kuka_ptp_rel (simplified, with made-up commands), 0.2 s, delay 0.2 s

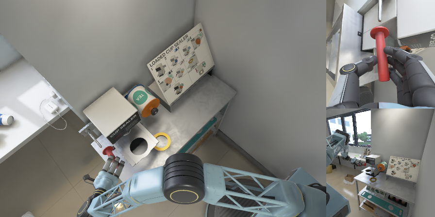R joints -38 66 22 70 103 -84 -18, 747 464 197, 56 -62 -55, 2 -66 75, 20, tips 0 -18 174, 30 16 176, 0 24 179, -30 11 175. Torso joints 637. Base. Camera 358 380 1281, 38 -24 -89, -65 -76 -7

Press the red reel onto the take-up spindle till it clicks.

PTP_REL {A1 -1.00, A2 -0.04, A3 -1.75, A4 1.93, A5 -3.78, A6 1.73, A7 4.55}
GRIP(4.4)
